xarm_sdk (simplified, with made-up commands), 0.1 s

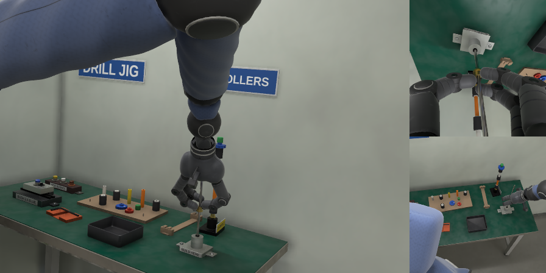R 678 -161 121, 24 40 -89, -72 68 11, 1, tips 0 -14 159, 15 13 161, -15 7 159. Camera 221 -1060 441, 44 89 -13, 90 -43 9
arm.set_servo_cartesian([677.6, -161.1, 121.2, 173.0, 26.9, -136.7])
arm.set_gripper_position(5)
arm.move_thumb(0.0, -13.6, 159.1)
arm.move_index(15.2, 12.7, 160.6)
arm.move_middle(-15.2, 7.0, 159.0)

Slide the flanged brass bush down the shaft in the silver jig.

arm.set_servo_cartesian([677.3, -161.6, 77.8, 173.0, 26.9, -137.2])
arm.set_gripper_position(2)
arm.move_thumb(0.0, -10.4, 157.1)
arm.move_index(15.2, 6.8, 157.7)
arm.move_middle(-15.2, 6.0, 159.0)
